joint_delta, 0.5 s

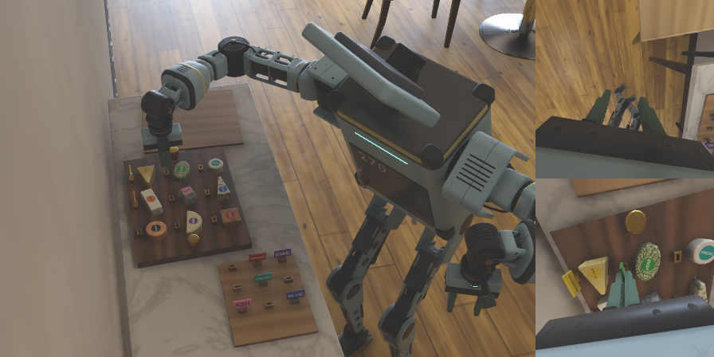R joints 101 82 -79 92 -92 88 130, 441 -553 80, 0 0 -100, -86 51 0, 3. L joints -27 92 67 132 102 -101 -98, 328 391 182, 0 0 -100, 59 -81 0, 48. Torso joints 427. Base. Camera 1306 750 1441, -52 -52 -68, -72 70 1

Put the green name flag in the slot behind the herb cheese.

R479499492500495469501497 B500500500
